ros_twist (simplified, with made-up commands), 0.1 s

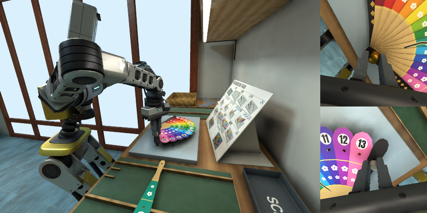R 402 -197 906, 0 0 -100, -76 -65 0, 14. L 401 -22 896, 0 0 -100, 59 -81 0, 20. Base. Camera 389 -778 1186, 6 96 -27, 100 -7 -4

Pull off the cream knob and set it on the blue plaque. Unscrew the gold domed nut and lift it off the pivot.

right_twist: {linear: {x: 0.004, y: -0.001, z: 0.004}, angular: {x: 0.00, y: 0.00, z: 0.00}}
right_gripper: {position: 0.000}
left_twist: {linear: {x: 0.000, y: 0.000, z: 0.000}, angular: {x: 0.00, y: 0.00, z: 0.00}}
left_gripper: {position: 0.000}
cmd_vel: {linear: {x: 0.000, y: 0.000}, angular: {z: 0.00}}
